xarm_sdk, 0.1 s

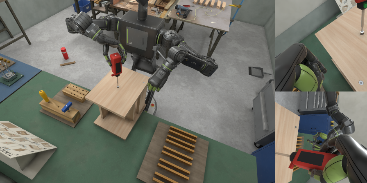R 497 69 1290, 47 48 -74, -72 69 -1, 38, tips 24 21 124, 21 73 125, 3 75 127, -14 70 121, -28 82 110. L 455 246 1153, -4 -21 -98, -98 21 -1, 0, tips 21 -44 80, 18 -48 125, 7 -44 74, -10 -40 67, -22 -39 59. Base. Camera 995 379 1778, -60 -22 -77, -41 91 6
right.set_servo_cartesian([497.4, 69.0, 1290.4, -178.9, 42.3, -132.9])
right.set_gripper_position(332)
right.move_thumb(23.8, 21.4, 124.3)
right.move_index(20.6, 72.7, 124.9)
right.move_middle(3.0, 75.1, 126.5)
right.move_ring(-13.8, 69.9, 120.9)
right.move_little(-28.2, 81.9, 109.6)
left.set_servo_cartesian([454.8, 245.9, 1153.5, -179.6, -12.4, -102.2])
left.set_gripper_position(0)
left.move_thumb(20.7, -44.0, 80.2)
left.move_index(17.5, -47.8, 124.5)
left.move_middle(6.6, -43.9, 74.2)
left.move_ring(-10.1, -39.8, 66.5)
left.move_little(-22.1, -38.9, 59.4)
base.move(0.0, 0.0, 0.0)

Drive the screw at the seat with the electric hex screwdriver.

right.set_servo_cartesian([498.9, 68.6, 1284.2, -179.1, 41.7, -134.4])
right.set_gripper_position(195)
right.move_thumb(30.3, 66.7, 103.2)
right.move_index(20.1, 48.9, 117.9)
right.move_middle(4.4, 59.4, 122.7)
right.move_ring(-13.2, 65.3, 119.8)
right.move_little(-27.9, 81.8, 109.6)
left.set_servo_cartesian([455.1, 245.8, 1153.3, -179.6, -12.4, -102.2])
left.move_thumb(20.9, -44.8, 80.7)
left.move_index(16.8, -48.4, 124.1)
left.move_middle(6.6, -43.9, 74.1)
left.move_ring(-10.2, -39.8, 66.4)
left.move_little(-21.9, -39.0, 59.8)
